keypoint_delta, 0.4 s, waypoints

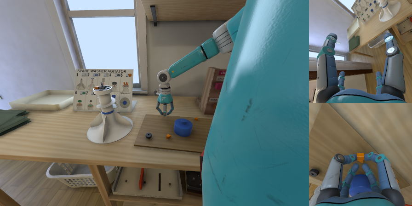R 63 320 524, 4 100 -4, 99 -5 -15, 19, tips 0 -18 122, 19 0 122, 0 15 121, -14 0 120. L -396 -89 -135, -29 48 83, 96 15 25, 126, tips 0 73 123, 73 0 123, 0 -73 123, -73 0 123. Base. Head -57 26. Camera 369, 0 43 90, 100 0 0

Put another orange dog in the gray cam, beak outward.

R490484487506498511468503516t500509496i487500494m500493496r507500497 L500500500 B500500500
